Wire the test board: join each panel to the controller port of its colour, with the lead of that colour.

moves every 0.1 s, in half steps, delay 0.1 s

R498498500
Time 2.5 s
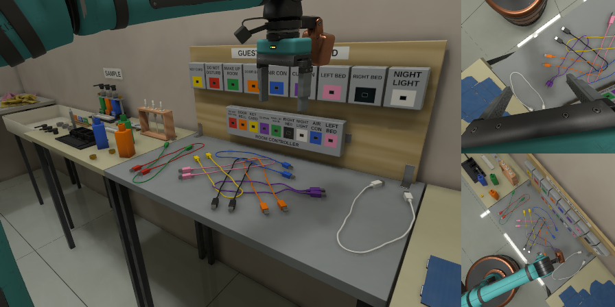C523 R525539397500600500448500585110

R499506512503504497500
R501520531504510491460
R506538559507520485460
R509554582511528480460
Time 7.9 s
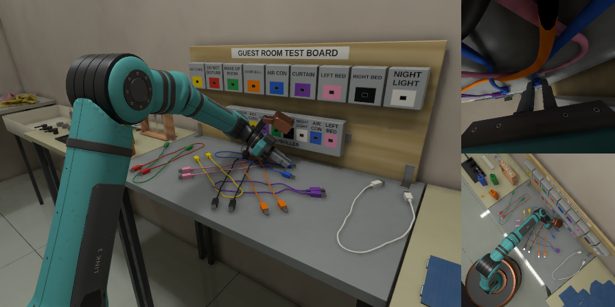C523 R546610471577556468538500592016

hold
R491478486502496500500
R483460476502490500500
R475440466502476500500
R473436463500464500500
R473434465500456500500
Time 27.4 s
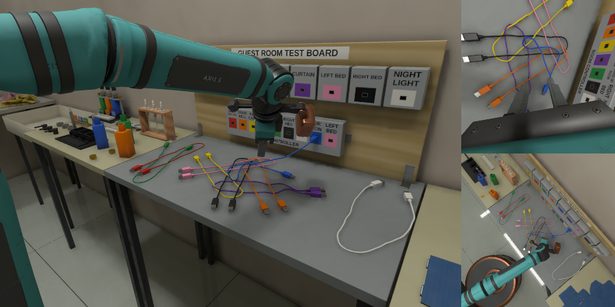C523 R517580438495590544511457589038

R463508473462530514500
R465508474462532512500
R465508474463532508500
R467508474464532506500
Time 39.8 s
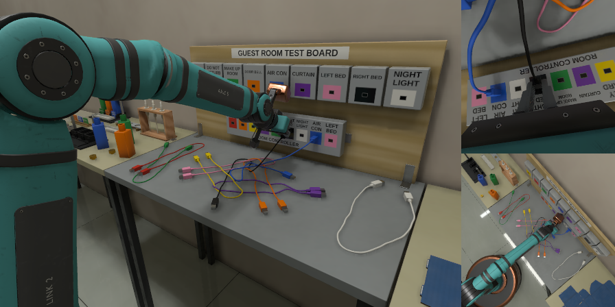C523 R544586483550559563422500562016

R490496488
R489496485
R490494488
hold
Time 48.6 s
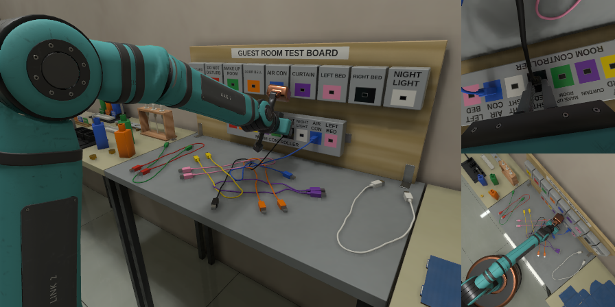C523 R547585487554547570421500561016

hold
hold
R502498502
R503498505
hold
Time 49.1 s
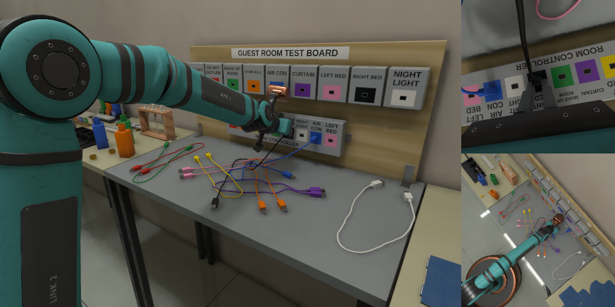C523 R547585487554547570421500561016

hold
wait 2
R502498502
hold
hold
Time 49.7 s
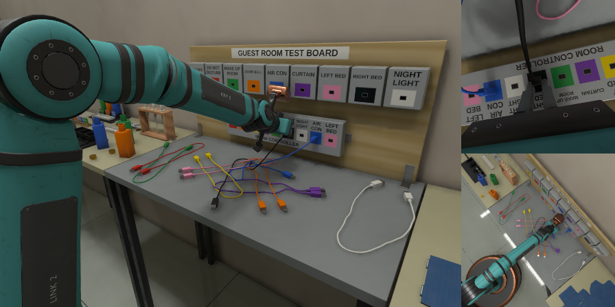C523 R547585487554547570421500562016

R502498502500500500500
hold
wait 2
R500498500
R497498497
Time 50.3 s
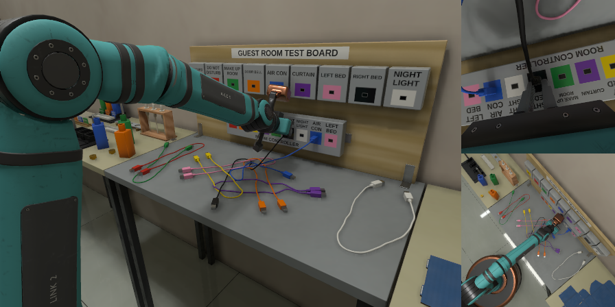C523 R547585487554547569421500562016

hold
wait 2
R497498497500500500511
hold
hold
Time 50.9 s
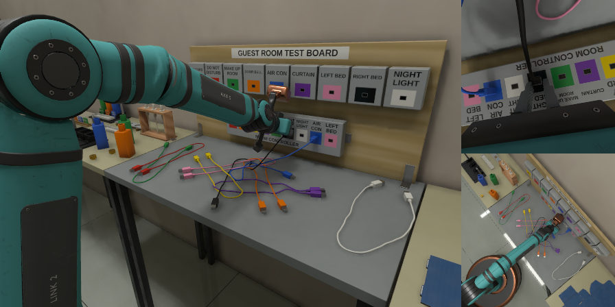C523 R546585486554547570421500562027

hold
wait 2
R487482487
R475466474500498500500
R464460468498496500500
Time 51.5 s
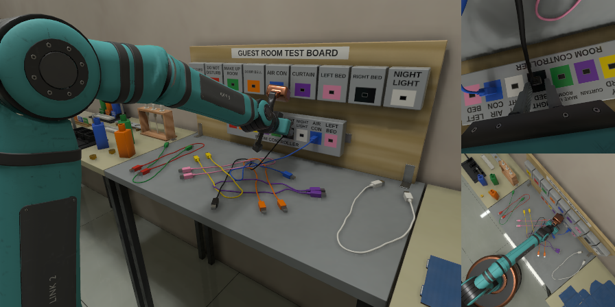C523 R546584486554547569421500562027

R460466469498492502500
R459474473497490503500
R455474472497488503500
R443470469497484503500
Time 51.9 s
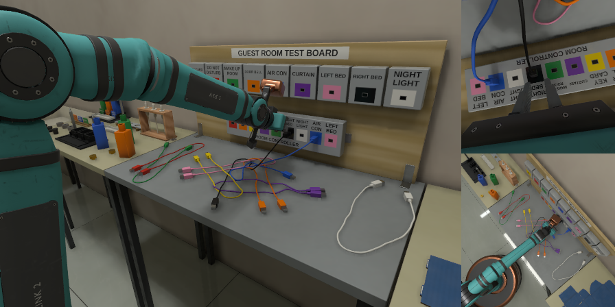C523 R539579480551549571418500558027

R413466468495476503500
R384470470493466505500
R361478482493460505500
R352494494491458504500
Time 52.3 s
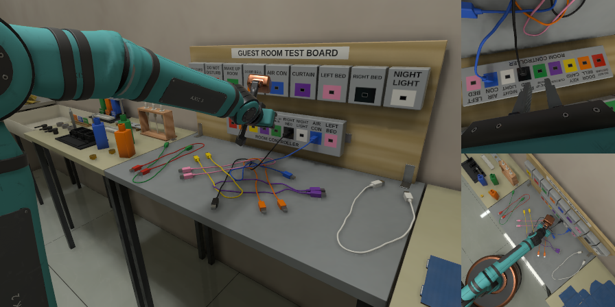C523 R525575476540552575412501547027

R349508508491458504500
R347518515491458504500
R348524520489458504500
R348526522489458504500
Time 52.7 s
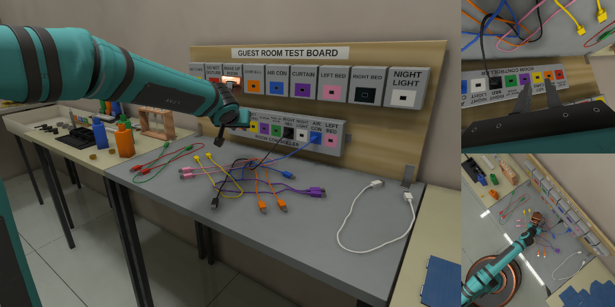C523 R501576477522556580403501526027

R350532528489458504500
R363540537489458502500
R389556556489458502500
R423568571489458502500
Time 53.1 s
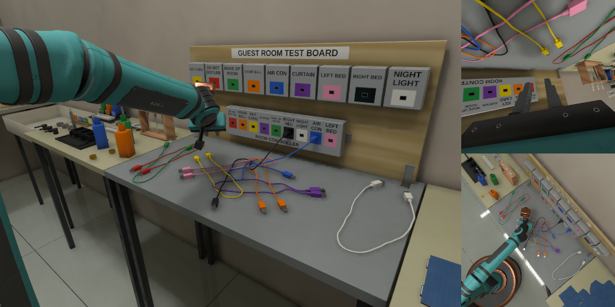C523 R478582482503561579400501503027

R464576580489460502500
R495572579490464500500
R513556562492472498500
R516536540496480499500
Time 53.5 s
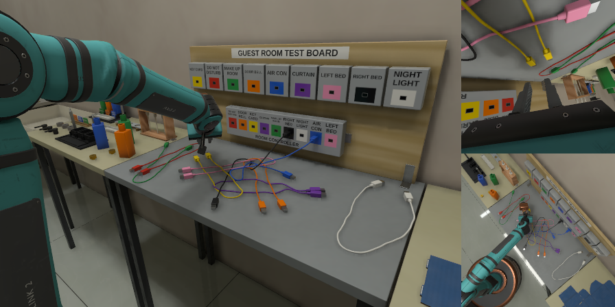C523 R472594495486566574402500482027

R512518519
R508506508
R503500503500498500500
hold
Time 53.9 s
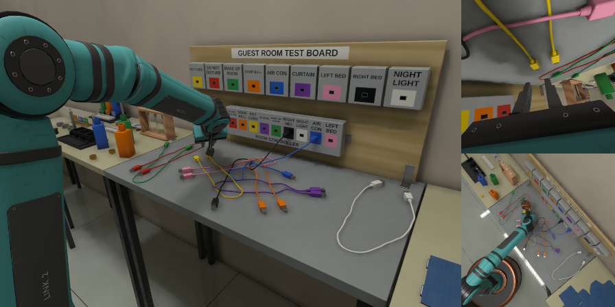C523 R474597499482567572403500475027

hold
hold
hold
R497508503506496501500
R496522509511490505500
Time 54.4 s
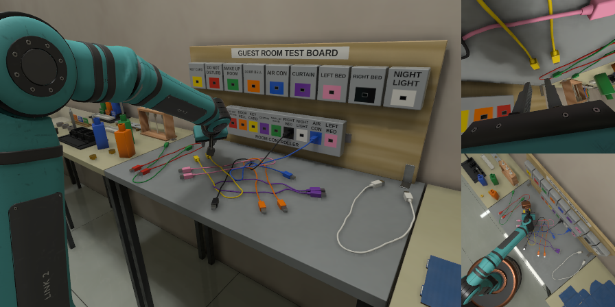C523 R474597499481567572403500475027

R494540517517486506500
R493548521519484506500
R494548517517486506500
R496542509513490505500
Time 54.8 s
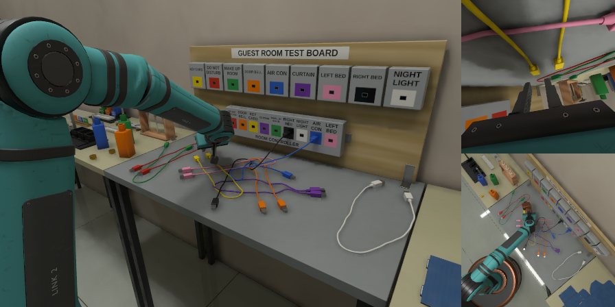C523 R473604502474560576405500468027

R499532504
R500522500
hold
R498508498
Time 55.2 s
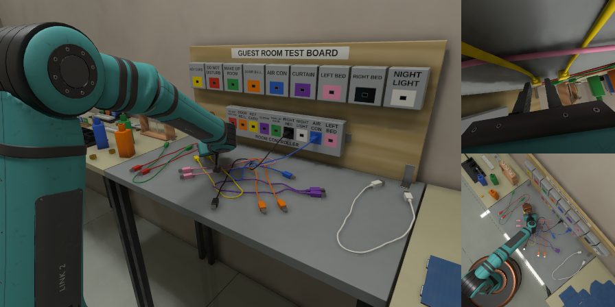C523 R473610504471556577406500465027

hold
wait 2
R500496498500500500473
hold
hold
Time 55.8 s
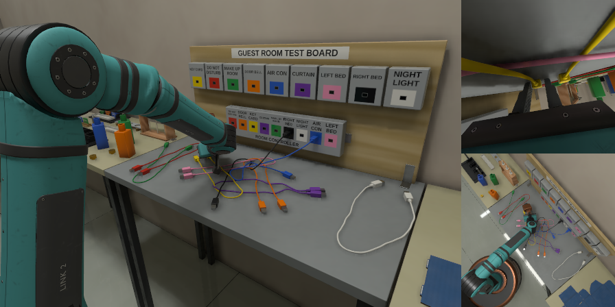C523 R473610504471556577406500465027

hold
hold
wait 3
R500476498500502498500
R503454497500508498500
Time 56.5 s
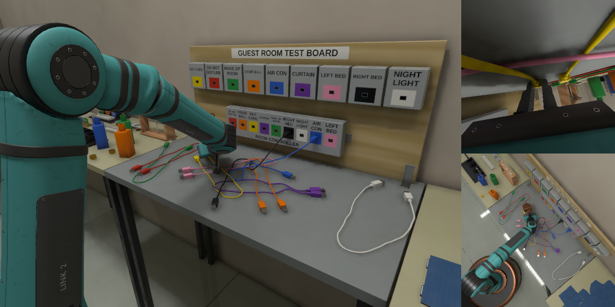C523 R473610504471556577406500465016

R507432495497518497500
R510424492490528498500
R514426491484536497500
R519430490480540496500
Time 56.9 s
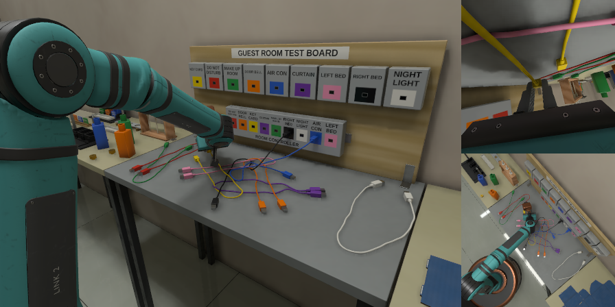C523 R474601503479559578403500474016

R524436485479540495500
R529438482476540497500
R536440475478542499500
R543444471482544498500
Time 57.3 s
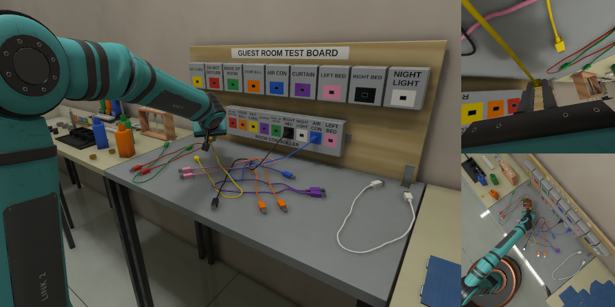C523 R477592501495568574400499493016

R555452465492544500500
R563460463500546498500
R568472468509544496500
R573482477516544493500
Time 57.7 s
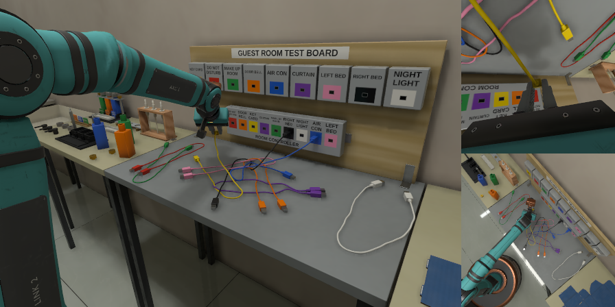C523 R487584496514572568402500521016

R572492491520542492500
R571496503523540491500
R561500513521536490500
R551504519519530490500
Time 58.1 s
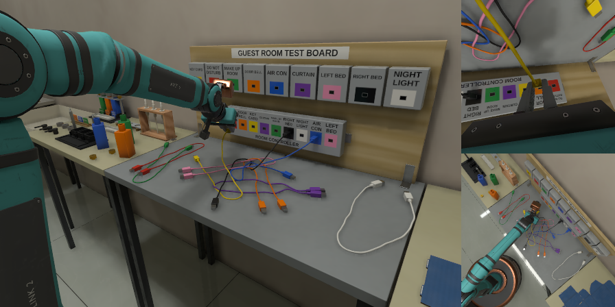C523 R497583494531565569409500541016

R544506522516528491500
R547508529512528492500
R548508535510528494500
R544508534507522495500
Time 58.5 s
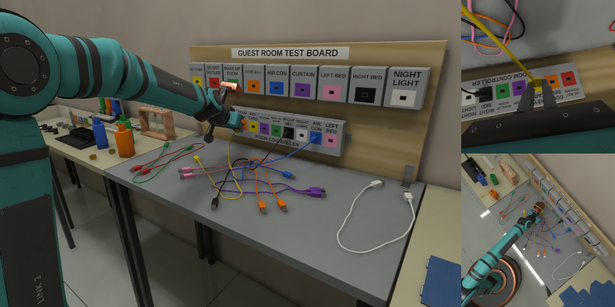C523 R505584498545557568417500555016

R533508528
R521502517
R510500508
hold
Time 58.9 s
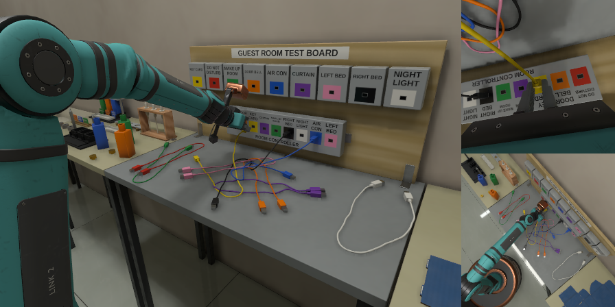C523 R511586503553555565422500563016

hold
hold
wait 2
R505498505498500502500
R511498515497500503500
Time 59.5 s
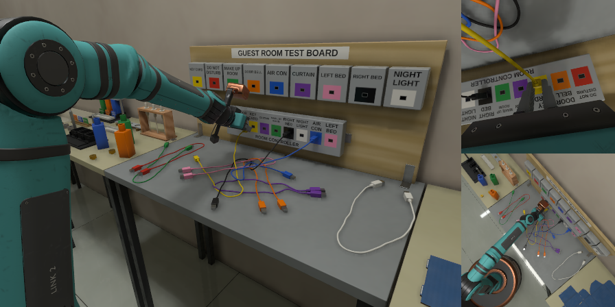C523 R512586504553554565422500563016

R518496522
R523496528498500502500
R521496525
R520496521500500498500
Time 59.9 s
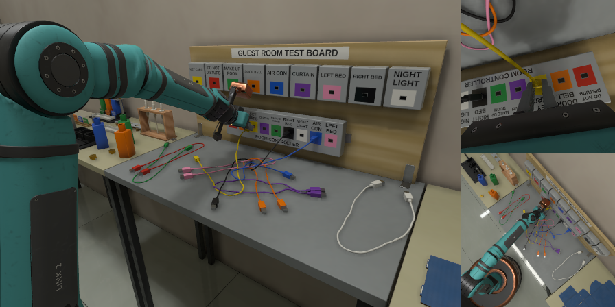C523 R515586508552556564422500563016

R513496513505500495500
R510496508508500493500
R509496506502500498500
R505494505497500503500
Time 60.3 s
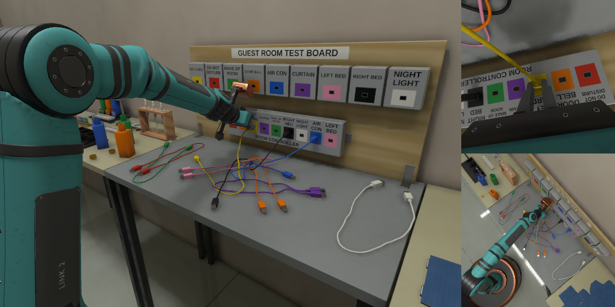C523 R516586510553555565422500563016

R503494503495500505500
R503494503
hold
hold
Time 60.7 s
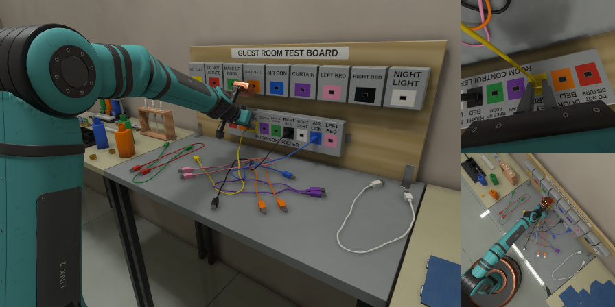C523 R517586510552558563422500563016

R502496502498500502500
hold
hold
R502498500
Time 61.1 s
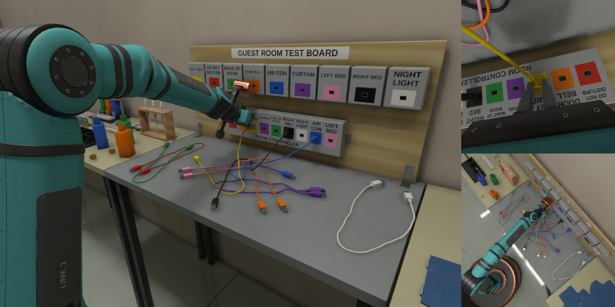C523 R517586510552557564422500563016

hold
hold
R500500498500500500500
R498502498500500500500
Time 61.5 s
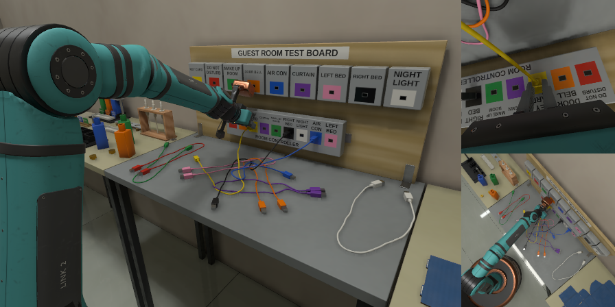C523 R517585510552556564422500563016

hold
hold
hold
hold
R501500496505502495508
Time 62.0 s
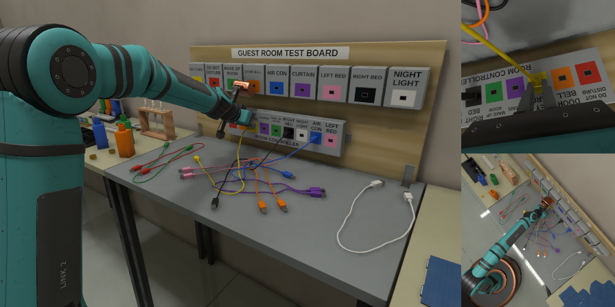C523 R517585510552556564422500563016

R500498498510500492500
R500496498512500490500
R500496498512500490508
R500496498510500492500
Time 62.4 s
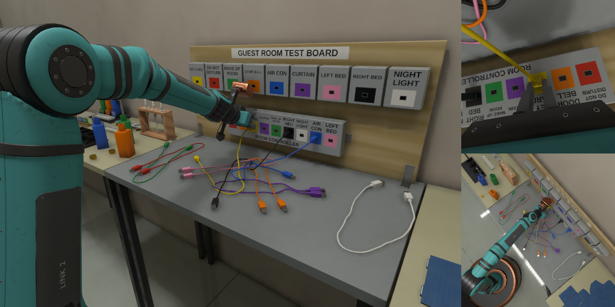C523 R517586510554552566422500563017

hold
R500496498
hold
hold
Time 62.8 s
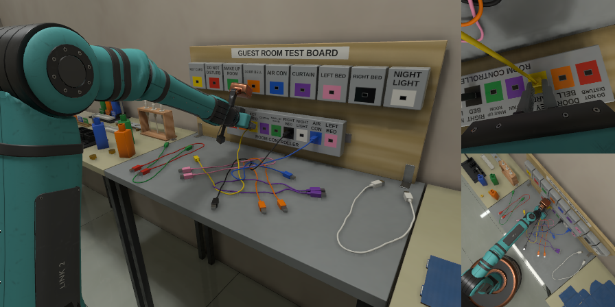C523 R517586510556547568422500563017

hold
R500496498500500500490
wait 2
R498498498
hold
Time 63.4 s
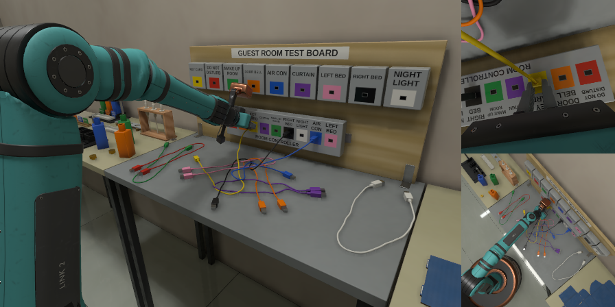C523 R517586510555547568422500563016

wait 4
R502498500
R503498503502500500500
hold
hold
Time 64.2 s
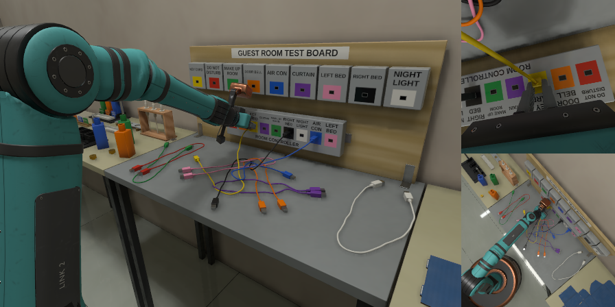C523 R517586510556547568422500563016

R503498503
hold
hold
hold
R503498503500500500500
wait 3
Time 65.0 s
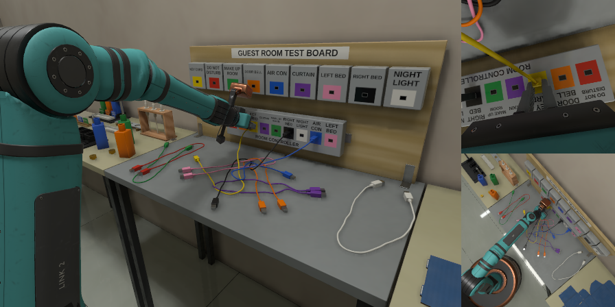C523 R517586510556547568423500563016

hold
R500498498
R499498496500500500500
hold
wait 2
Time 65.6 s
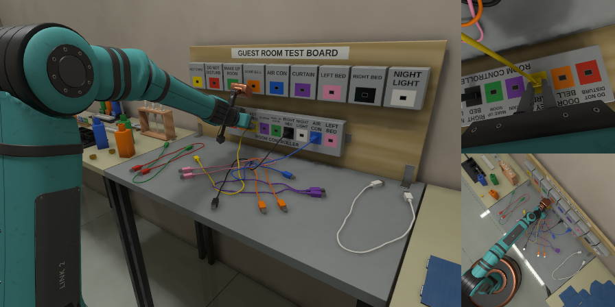C523 R517586510556547568423500563016

hold
R499498496500500500511
hold
hold
R498496498
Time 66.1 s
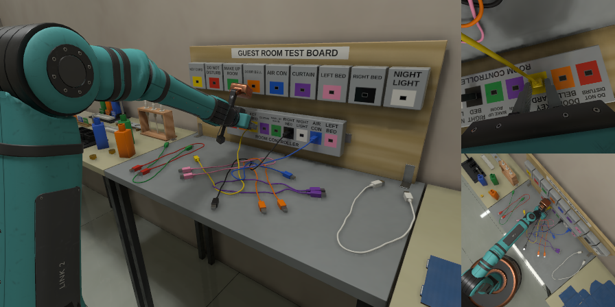C523 R517586510556547568423500563027

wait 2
R487480485
R472464471498500502500
R443446453498498502500
R414442442495498503500
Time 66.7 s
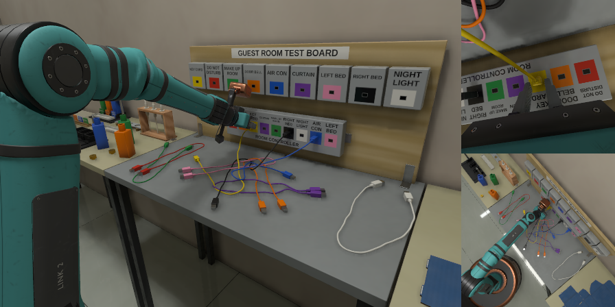C523 R516584509556548568423500563027

R389448445495498505500
R373458454492498507500
R362476474492496507500
R357494489490496508500
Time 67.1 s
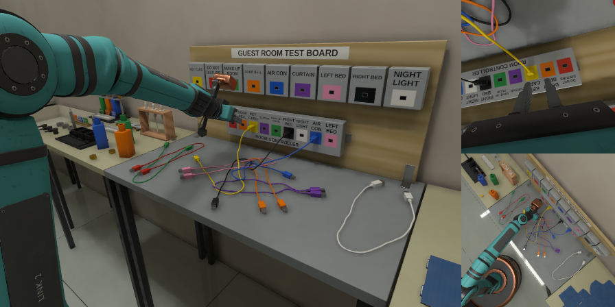C523 R500576500554551567422500563027

R356510505490496508500
R354516513492498508500
R354520519492498507500
R354524521492498507500
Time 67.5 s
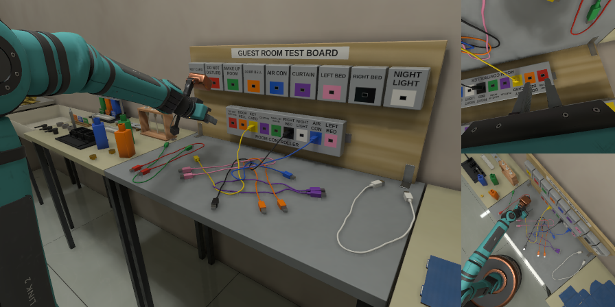C523 R477576500551556565421500561027

R359530528492496507500
R369536539492496507500
R395550557492496508500
R428566574490496508500
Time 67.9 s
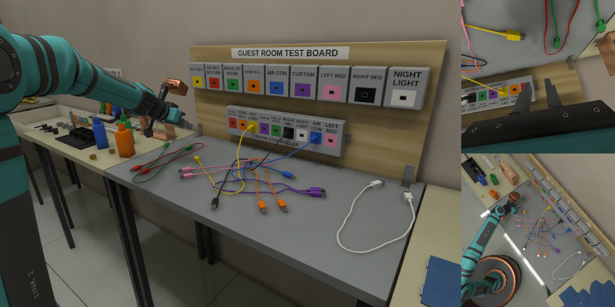C523 R454581505548560564420500560027

R469574583490496506500
R502570582493498505500
R519554564495498505500
R521534544
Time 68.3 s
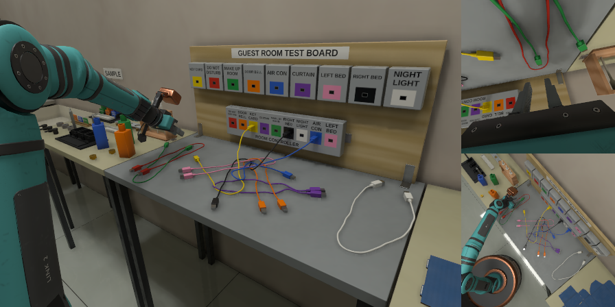C523 R446594519545566561419501559027

R516518522
R510506510
R503500503
hold
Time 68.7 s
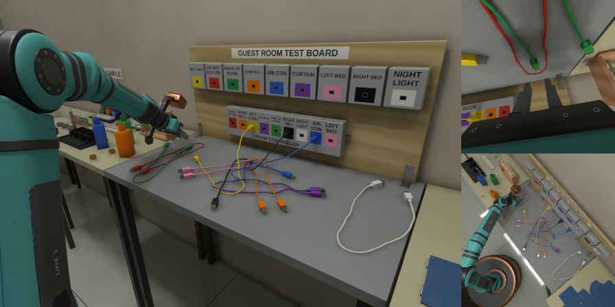C523 R449597524543567560419500558027

hold
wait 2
R503510503505498497500
R508524510510496492500
R513540515515494489500
